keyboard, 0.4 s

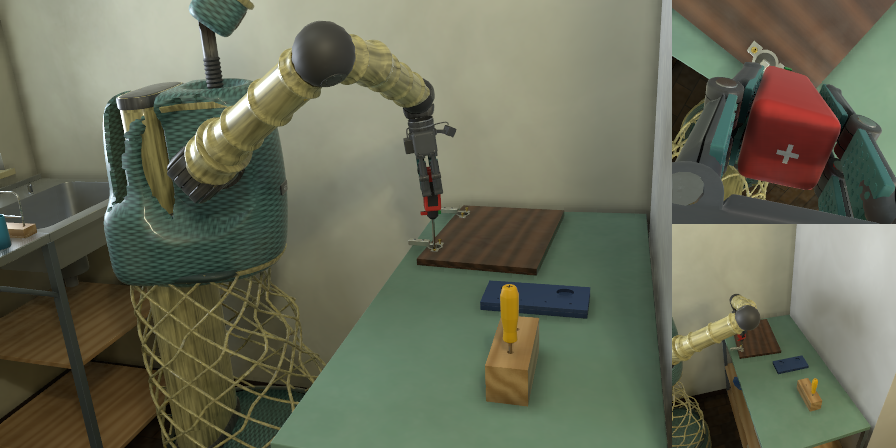R 194 506 1708, 10 99 0, -3 0 -100, 42. Base. Camera 702, -3 32 95, 100 9 0

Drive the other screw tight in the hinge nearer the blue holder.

> r10 w1 q2 x10
